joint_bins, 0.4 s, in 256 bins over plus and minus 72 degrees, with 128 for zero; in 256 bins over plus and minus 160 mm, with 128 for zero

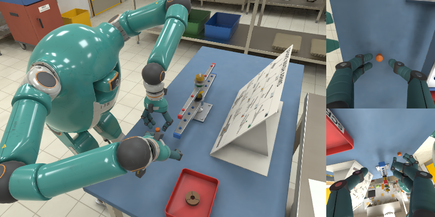R joints 71 75 -31 97 123 -79 -136, 504 -193 112, -4 72 -70, -99 8 15, 58, tips 0 -38 146, 12 37 146, -12 37 147. L joints 140 31 -104 102 -67 63 88, 405 -59 35, 1 0 -100, 100 -3 1, 35, tips 0 27 145, 12 -25 147, -12 -26 146. Torso joints 398. Base. Camera 716 -601 663, -35 67 -66, 90 44 -4

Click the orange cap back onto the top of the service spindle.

128 128 128 128 128 128 128 117 128 128 128 128 128 128 128 128 128 126 126 126 128 125 125 129 38 128 123 127 128 132 127 128 132 127 128 128 128 128
